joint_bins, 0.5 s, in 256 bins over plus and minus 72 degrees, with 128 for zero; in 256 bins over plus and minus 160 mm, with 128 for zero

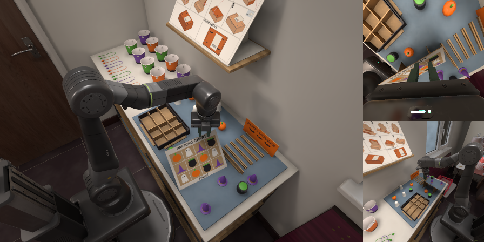R joints 0 22 83 0 75 -56, 509 -65 181, 0 0 -100, 83 -56 -1, 23. Torso joints 373. Base. Camera 184 -447 883, 31 55 -78, 84 -54 -4

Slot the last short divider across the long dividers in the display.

142 148 115 128 121 79 53 128 128 128 128
